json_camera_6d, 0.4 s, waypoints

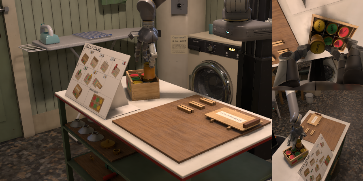R 63 -143 1692, 3 94 35, -33 -32 89, 45, tips 0 -35 175, 30 95 176, 0 33 178, -30 95 176. Base. Camera 610, -4 -94 -33
{"arm": {"position": [0.063, -0.143, 1.692], "rotation": [-0.945, 0.143, -0.295, -0.326, -0.319, 0.890], "gripper": 0.045, "thumb": [0.000, -0.035, 0.175], "index": [0.030, 0.095, 0.176], "middle": [0.000, 0.033, 0.178], "ring": [-0.030, 0.095, 0.176]}, "base": [0.000, 0.000, 0.000]}

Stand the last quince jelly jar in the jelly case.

{"arm": {"position": [0.065, -0.097, 1.708], "rotation": [-0.944, 0.142, -0.296, -0.327, -0.320, 0.889], "gripper": 0.031, "thumb": [0.000, -0.014, 0.169], "index": [0.030, 0.094, 0.176], "middle": [0.000, 0.002, 0.167], "ring": [-0.030, 0.095, 0.176]}, "base": [0.000, 0.000, 0.000]}
